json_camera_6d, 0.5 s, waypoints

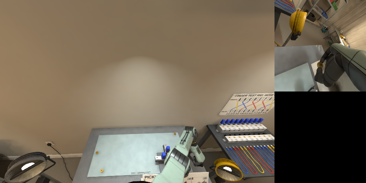R 439 557 789, -21 87 45, 59 48 -65, 9, tips 22 35 129, 24 75 131, 8 53 80, -13 50 71. Base. Camera 1049, 0 -80 -60
{"arm": {"position": [0.439, 0.557, 0.789], "rotation": [0.779, -0.127, 0.613, 0.588, 0.484, -0.647], "gripper": 0.009, "thumb": [0.022, 0.035, 0.129], "index": [0.024, 0.075, 0.131], "middle": [0.008, 0.053, 0.080], "ring": [-0.013, 0.050, 0.071]}, "base": [0.000, 0.000, 0.000]}

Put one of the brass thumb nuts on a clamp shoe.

{"arm": {"position": [0.433, 0.520, 0.759], "rotation": [0.764, -0.139, 0.630, 0.609, 0.475, -0.635], "gripper": 0.006, "thumb": [0.022, 0.036, 0.128], "index": [0.024, 0.071, 0.130], "middle": [0.008, 0.052, 0.081], "ring": [-0.013, 0.049, 0.072]}, "base": [0.000, 0.000, 0.000]}
